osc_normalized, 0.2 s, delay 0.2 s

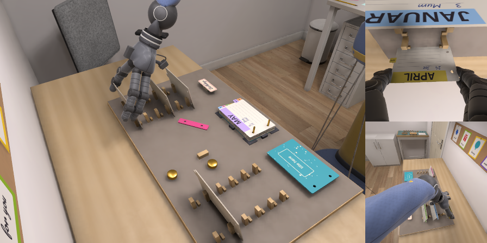R 1010 -319 94, 59 2 -81, 5 100 7, 146, tips 0 -88 175, 15 74 179, -15 88 178. Base. Camera 1160 328 571, -35 -66 -67, -87 50 -3

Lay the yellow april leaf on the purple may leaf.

[0.010, -0.002, 0.037, 0.000, 0.000, 0.000, -0.71, 0.000, 0.000, 0.000, 0.000, 0.000, 0.000, 0.000, 0.000, 0.000, 0.000, 0.000, 0.000]
